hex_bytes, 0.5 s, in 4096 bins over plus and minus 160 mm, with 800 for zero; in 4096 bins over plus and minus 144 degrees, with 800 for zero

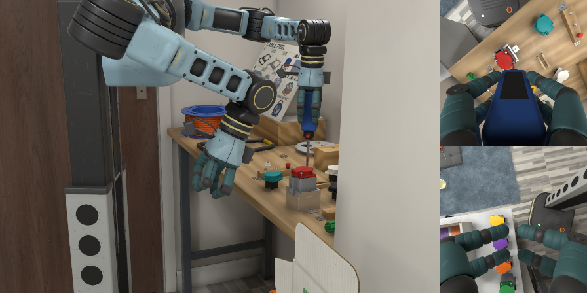R -36 379 980, -43 90 -8, -17 0 98, 9, tips 19 -13 109, 19 12 109, -19 13 109, -19 -13 109. L 234 328 1430, -2 100 2, 25 -1 97, 32, tips 19 25 130, 19 -24 130, -19 -25 130, -19 26 131. Base. Camera 575, 0 28 96, 100 1 0

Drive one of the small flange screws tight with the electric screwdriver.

8008017FF800800800EC28008008008008008008008008008008008007DB82D80281580C801D80800800800800800800800800800800800800800800800
